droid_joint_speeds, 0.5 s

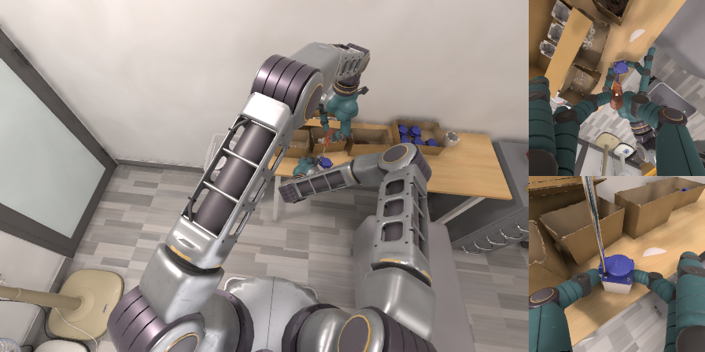R joints 20 90 23 96 25 -86 52, 803 -197 35, 73 -47 -50, -54 -84 1, 58, tips 0 -46 223, 37 136 228, 0 40 224, -37 125 232. L joints -32 70 -16 58 -3 59 63, 806 -177 293, 3 -1 -100, -82 -58 -2, 19, tips 0 25 230, 37 -143 224, 0 -22 234, -37 -124 232. Torso joints 231. Camera 45 6 1167, 51 6 -86, 12 -99 0

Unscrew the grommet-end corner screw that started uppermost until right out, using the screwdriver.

[0.00, 0.00, 0.00, 0.00, 0.00, 0.00, 0.00, 0.79, 0.000, 0.002, -0.001, 0.000, 0.000, 0.000, 0.000, 0.002, 0.002, 0.000, 0.000, 0.000, -0.17, 0.11, -0.38, -0.09, 0.38, 0.09, 1.63, 0.98, 0.000, 0.000, 0.000, 0.000, 0.000, 0.000, 0.000, 0.000, 0.000, 0.000, 0.000, 0.000, 0.000]
